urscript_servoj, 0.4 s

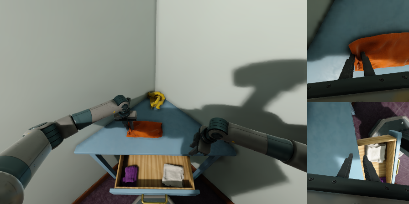R joints 34 52 -67 125 -128 78 -5, 413 -214 874, 5 18 -98, -95 32 1, 34. L joints 46 29 -70 86 -125 82 -128, 585 158 813, 0 -5 -100, -2 -100 5, 23. Torso joints 874. Base. Head 0 49. Camera 133 0 1597, 66 0 -75, 0 -100 0
servoj([0.5866, 0.9062, -1.1643, 2.1816, -2.2392, 1.3654, -0.0864]) # right
rq_move(187) # right
servoj([0.8113, 0.5011, -1.2257, 1.5021, -2.1859, 1.4275, -2.2419]) # left
rq_move(209) # left
set_torso([0.874])
set_base([0.000, 0.000, 0.0000])
set_head([-0.0002, 0.8480])

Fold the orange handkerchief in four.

servoj([0.5736, 1.0150, -1.1952, 2.2009, -2.1656, 1.2368, -0.3955]) # right
servoj([0.8080, 0.4893, -1.2267, 1.4950, -2.1844, 1.4179, -2.2414]) # left
rq_move(229) # left
set_base([0.000, 0.000, -0.0004])
